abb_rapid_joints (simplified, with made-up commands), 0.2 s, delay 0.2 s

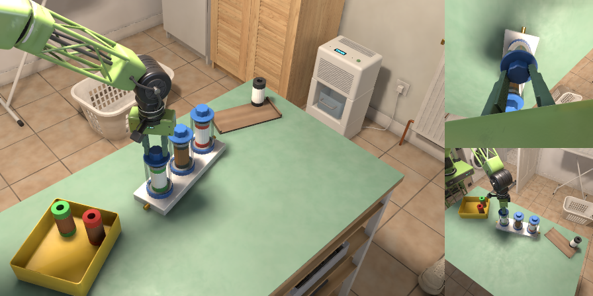R joints 6 39 92 -1 48 -54, 904 -87 178, 1 -1 -100, -75 66 -1, 37. Torso joints 658. Base. Camera 520 -896 1054, 43 58 -69, 82 -58 3
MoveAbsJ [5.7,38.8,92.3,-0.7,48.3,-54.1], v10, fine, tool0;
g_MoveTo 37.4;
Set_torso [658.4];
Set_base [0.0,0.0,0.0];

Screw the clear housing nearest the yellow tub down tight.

MoveAbsJ [5.8,38.8,92.4,-0.2,48.3,-16.9], v10, fine, tool0;
g_MoveTo 29.3;
Set_base [0.0,0.1,0.0];
